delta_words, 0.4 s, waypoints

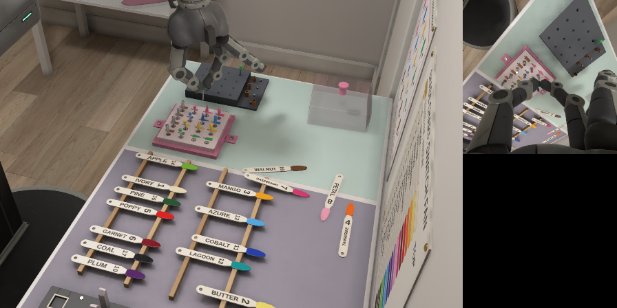R -42 636 903, 7 100 4, 87 -8 48, 0, tips 0 -13 176, 30 114 166, 0 10 178, -30 118 163. Base. Camera 739, 2 68 73, 100 -3 0

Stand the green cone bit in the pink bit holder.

R left 15 down 9 near 77 tipaway 0 close 1t500502499i500505495m500497499r500502499 B500500500
